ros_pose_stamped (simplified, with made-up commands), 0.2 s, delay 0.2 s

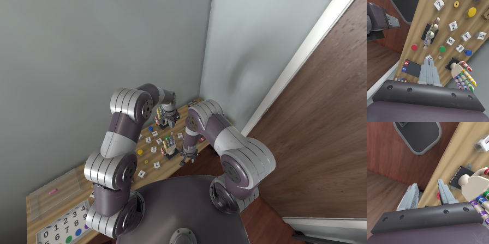R 305 -90 162, 0 0 -100, 42 91 0, 49. L 473 -11 321, -2 -2 -100, 69 72 -3, 1. Base. Camera 17 -12 940, 60 -9 -79, -15 -99 0
right_pose: {position: {x: 0.3049, y: -0.0901, z: 0.1621}, orientation: {x: -0.214, y: -0.977, z: -0.001, w: 0.002}}
right_gripper: {position: 0.0495}
left_pose: {position: {x: 0.4731, y: -0.0107, z: 0.3213}, orientation: {x: -0.372, y: -0.928, z: 0.012, w: 0.008}}
left_gripper: {position: 0.0009}
base: {forward: 0.0000, left: 0.0000, turn_left: 0.000}

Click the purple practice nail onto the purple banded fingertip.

right_pose: {position: {x: 0.3047, y: -0.0897, z: 0.1621}, orientation: {x: -0.214, y: -0.977, z: -0.001, w: 0.002}}
left_pose: {position: {x: 0.4462, y: -0.0224, z: 0.2874}, orientation: {x: -0.495, y: -0.869, z: 0.016, w: 0.009}}
left_gripper: {position: 0.0000}
base: {forward: 0.0001, left: 0.0000, turn_left: 0.000}
